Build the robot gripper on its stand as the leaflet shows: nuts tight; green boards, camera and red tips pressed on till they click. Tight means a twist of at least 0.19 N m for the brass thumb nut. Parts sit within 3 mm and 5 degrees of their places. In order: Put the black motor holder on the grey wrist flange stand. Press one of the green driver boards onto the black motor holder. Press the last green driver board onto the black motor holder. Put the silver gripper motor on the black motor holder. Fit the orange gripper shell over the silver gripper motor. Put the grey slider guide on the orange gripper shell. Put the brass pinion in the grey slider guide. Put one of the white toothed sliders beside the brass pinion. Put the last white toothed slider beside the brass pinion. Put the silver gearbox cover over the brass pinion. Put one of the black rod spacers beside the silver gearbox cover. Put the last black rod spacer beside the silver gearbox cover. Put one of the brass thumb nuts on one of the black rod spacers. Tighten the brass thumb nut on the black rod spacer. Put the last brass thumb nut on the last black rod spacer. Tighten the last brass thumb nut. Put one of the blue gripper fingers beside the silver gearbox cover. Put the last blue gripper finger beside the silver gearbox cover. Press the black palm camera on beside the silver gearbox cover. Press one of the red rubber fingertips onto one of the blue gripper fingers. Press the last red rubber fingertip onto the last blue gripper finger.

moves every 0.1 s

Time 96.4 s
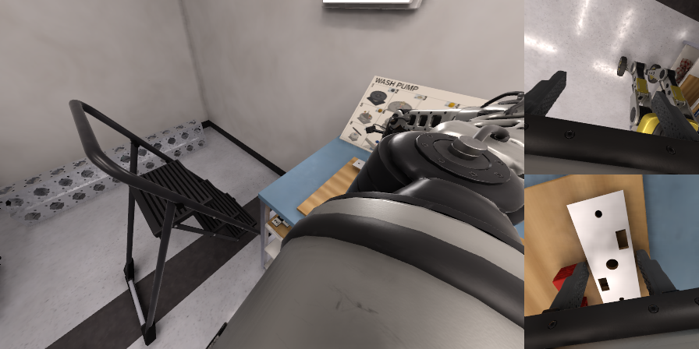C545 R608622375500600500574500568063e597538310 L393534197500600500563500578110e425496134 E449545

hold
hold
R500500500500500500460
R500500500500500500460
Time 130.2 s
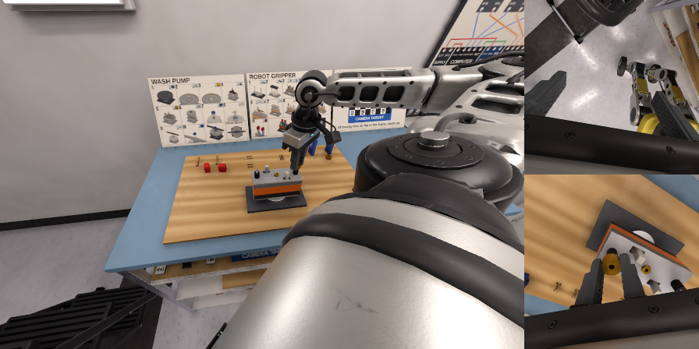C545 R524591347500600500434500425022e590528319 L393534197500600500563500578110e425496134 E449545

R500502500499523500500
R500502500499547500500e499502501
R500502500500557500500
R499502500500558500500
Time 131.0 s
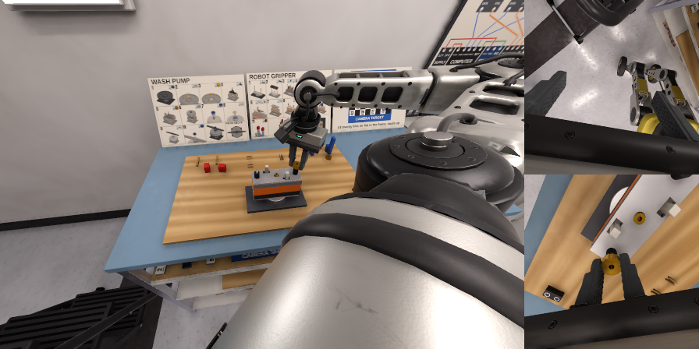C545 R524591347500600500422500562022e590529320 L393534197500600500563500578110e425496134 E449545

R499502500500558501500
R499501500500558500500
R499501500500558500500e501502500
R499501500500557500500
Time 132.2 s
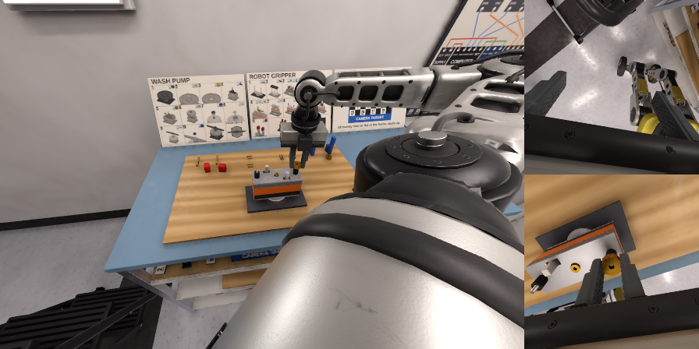C545 R524591347500600500599500488022e590527320 L393534197500600500563500578110e425496134 E449545

R500501500500558500500
R500501500500557500500
R500501500500557500500
R500501500500557500500
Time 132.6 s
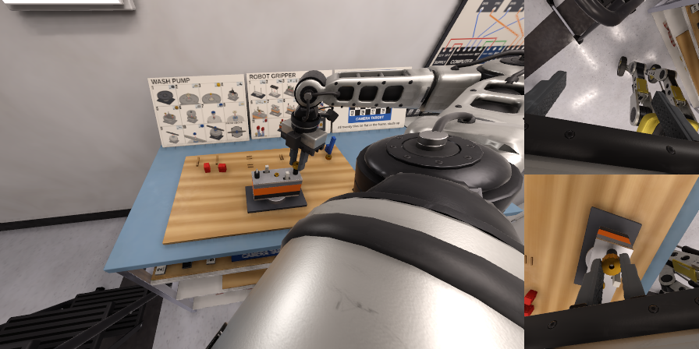C545 R524591347500600500546500411022e590527320 L393534197500600500563500578110e425496134 E449545

R500501500500557500500e500502500
R500501500500553500500
R500501500500533500500
R500501500500512500500
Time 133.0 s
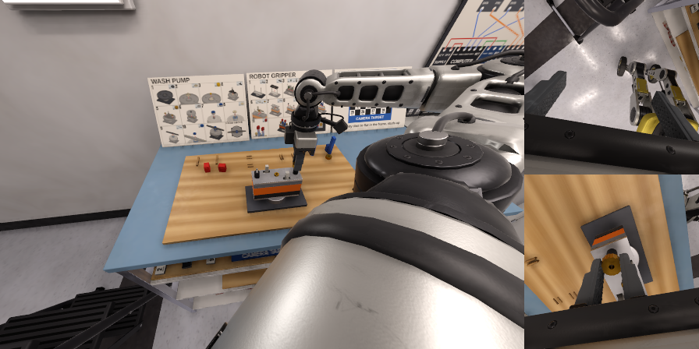C545 R524591347500600500497500400022e590528320 L393534197500600500563500578110e425496134 E449545

hold
hold
R500501500500498500510
R500501500500493500500
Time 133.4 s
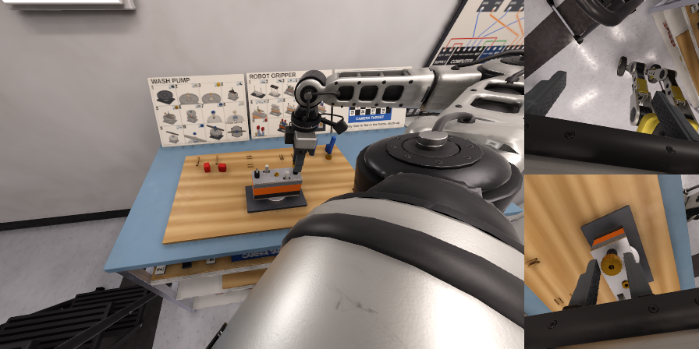C545 R524591347500600500498500400032e590528319 L393534197500600500563500578110e425496134 E449545

R500501500500474500500
R500500500500453500500
R500499500500444500500e499502501
R500499500500443500500
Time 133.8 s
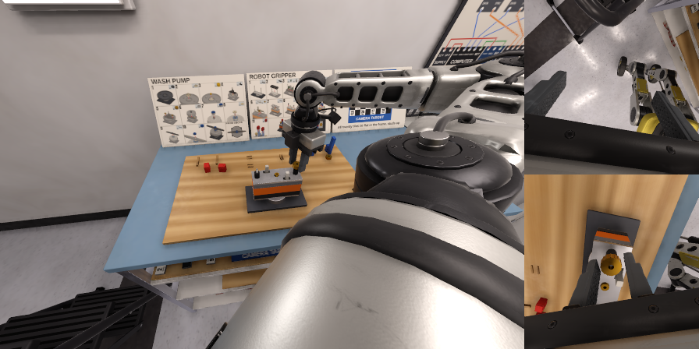C545 R524591347500600500562500421032e590528320 L393534197500600500563500578110e425496134 E449545

R500500501500442500500
R500501500500442500500
R499500500500442500500e501503500
R500500500500442500500
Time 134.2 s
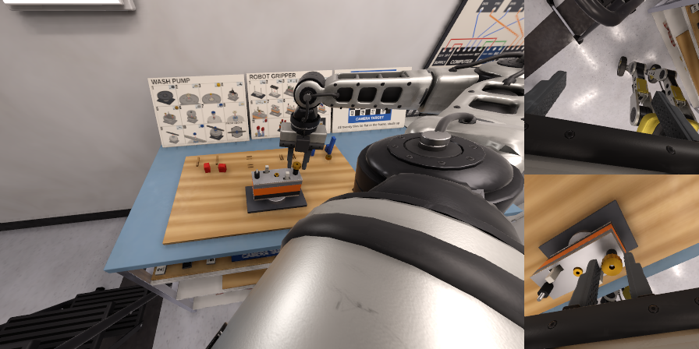C545 R524591347500600500600500498032e590528320 L393535197500600500563500578110e425496134 E449545

R500500500500442500500
R500500500500442500500
R500500500500442500500
R500500500500442500500e501501499
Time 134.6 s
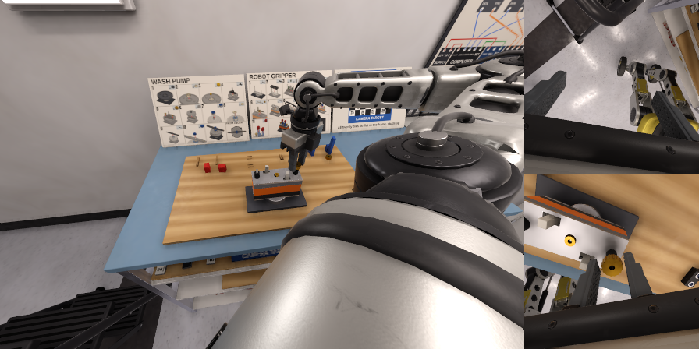C545 R524591347500600500566499575032e590528320 L393534197500600500563500578110e425496134 E449545

R500500500500442500500
R500500500499442500500
R500500500499442500500e501503500
R500500500500443500500
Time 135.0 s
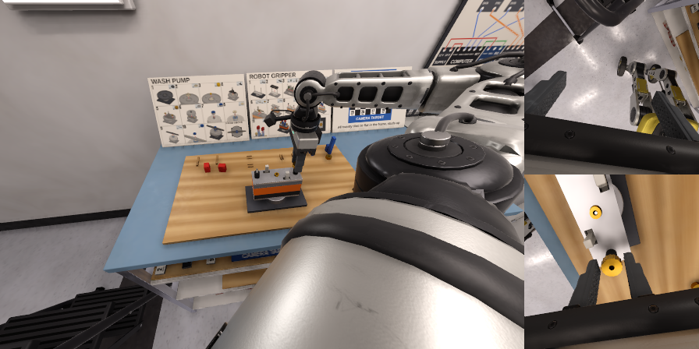C545 R524591347500600500484500599032e590528320 L393534197500600500563500578110e425496134 E449545

R500500500500443500500
R500500500500442500500
R500500500500442500500
R500500500500442500500
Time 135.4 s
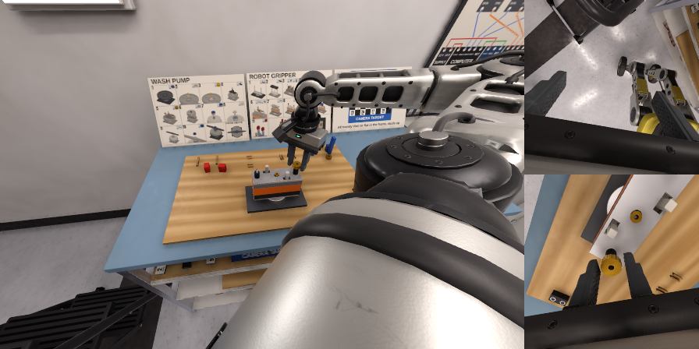C545 R524591347500600500414500551032e590528320 L393534197500600500563500578110e425496134 E449545

R500500500500442500500e500503500
R500500500500442500500
R500500500500442500500
R500500500500442500500
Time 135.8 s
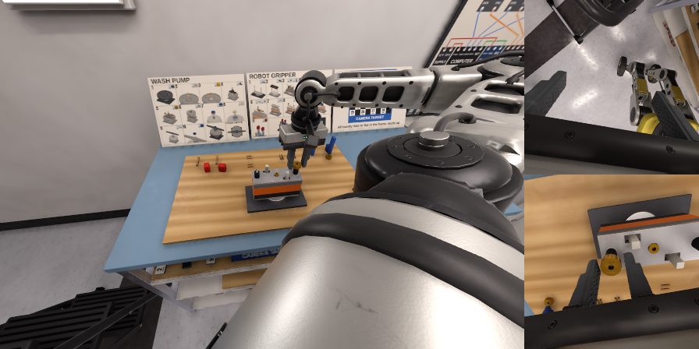C545 R524591347500600500406500467032e590528319 L393534197500600500563500578110e425496134 E449545

R500500500500442500500
R501500500500446499480e501502500
R501500500500468499500
R500500500500494500500
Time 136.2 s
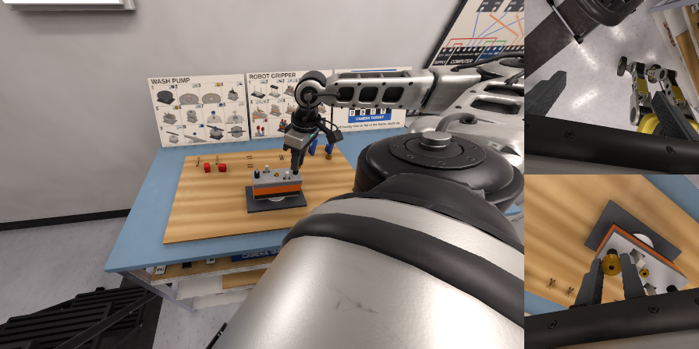C545 R524591347500600500442500419023e590528319 L393534197500600500563500578110e425496134 E449545

R500500500500524500500
R500500500500547500500
R499500500500556500500
R499500500500558500500e501501500
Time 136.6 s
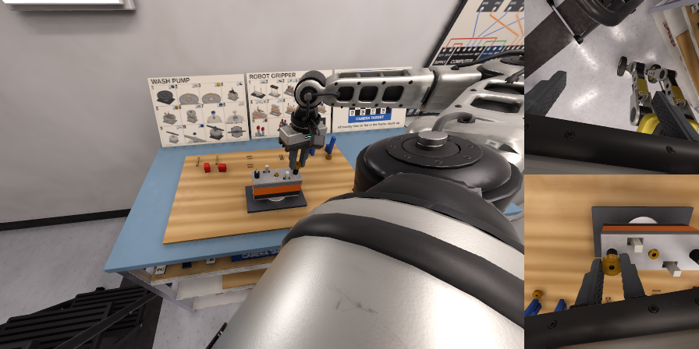C545 R524591347500600500404500474022e590527320 L393534197500600500563500578110e425496134 E449545

R500500500500558500500
R500500500500558500500
R500500500500558500500e500501500
R499500500500558500500
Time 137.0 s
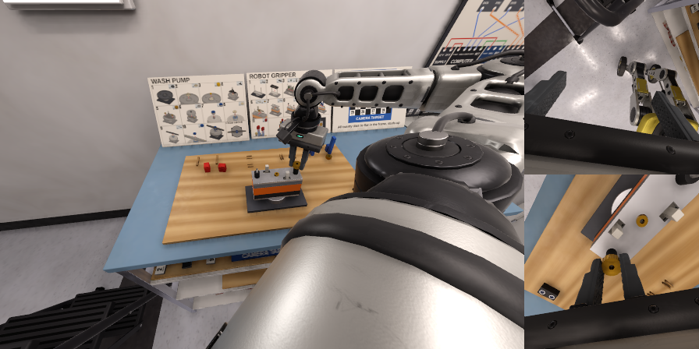C545 R524591347500600500418500557022e590528319 L393534197500600500563500578110e425496134 E449545

R499500500500558500500
R500500500500558500500
R500500500501558500500e500502500
R500500500501558500500
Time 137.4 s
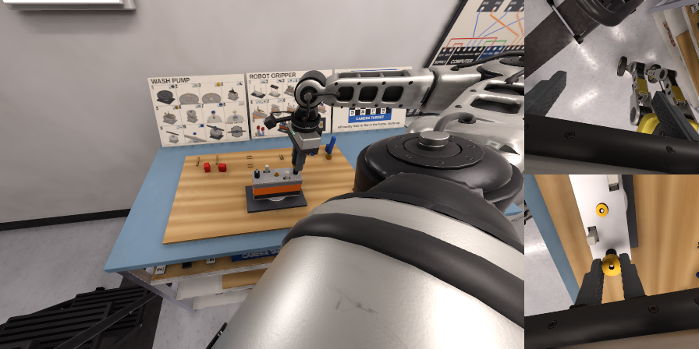C545 R524591347500600500492500600022e590528319 L393534197500600500563500578110e425496134 E449545

R500500500500558500500
R500500500500558500500
R500500500500558500500e500502500
R500500500500558500500
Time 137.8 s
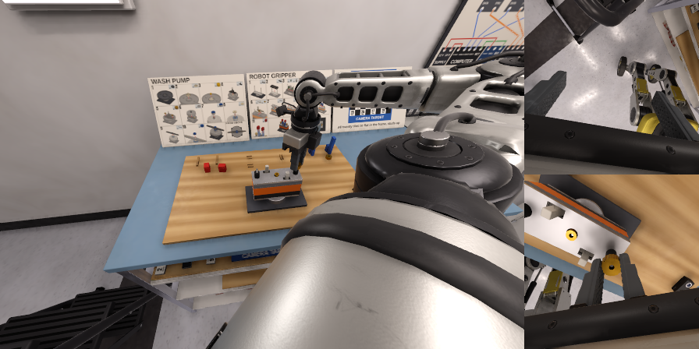C545 R524591347500600500571500570022e590528320 L393534197500600500563500578110e425496134 E449545

R500500500501558500500
R500500500501558500500
R500500500500558500500
R500500500500558500500e499503501
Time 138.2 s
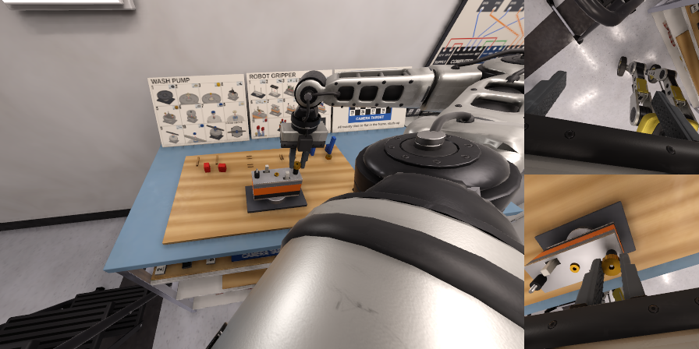C545 R524591347500600500599500490022e590527319 L393534197500600500563500578110e425496134 E449545

R500500500500558500500
R500500500500558500500
R500500500500558500500
R500500500500558500500
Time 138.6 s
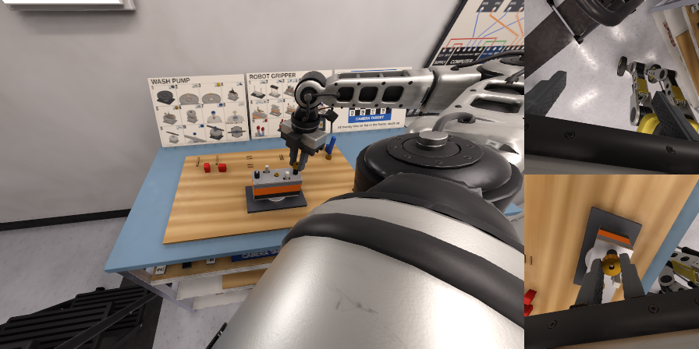C545 R524591347500600500556500417022e590528319 L393534197500600500563500578110e425496134 E449545

R500500500500558500500e500502500
R500499500500554500500
R500499500500533500500
R500499500500512500500
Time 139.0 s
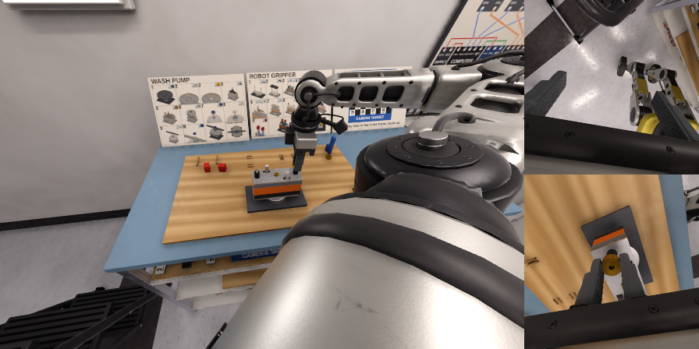C545 R524591347500600500497500400022e590528319 L393534197500600500563500578110e425496134 E449545

hold
hold
R500499500500499500510
R500499500500494500500
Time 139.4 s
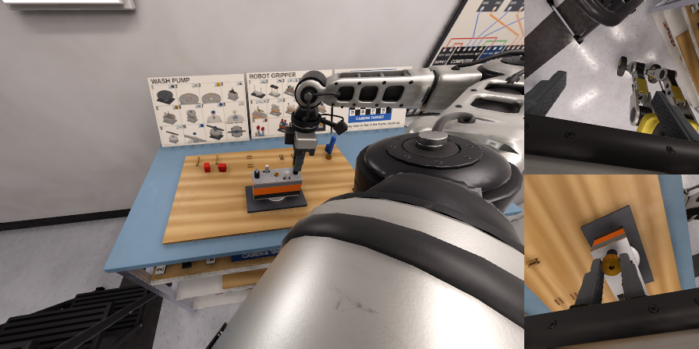C545 R524591347500600500498500400032e590527319 L393534197500600500563500578110e425496134 E449545

R500499500500474500500
R500500500500453500500
R500501500500444500500e499504501
R500500500500442500500
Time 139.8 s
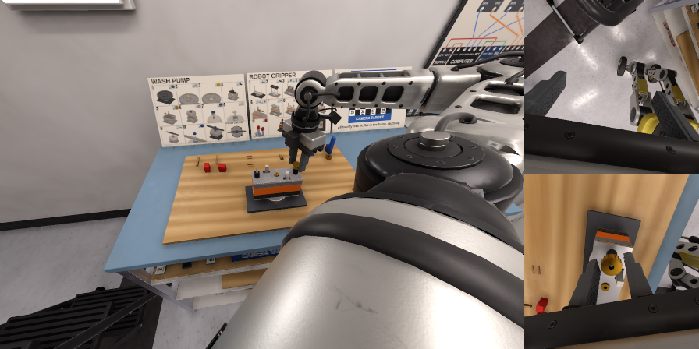C545 R524591347500600500570500429032e590528319 L393534197500600500563500578110e425496134 E449545

R499500500500442500500
R500500500500442500500
R500500500500442500500
R500500500500442500500
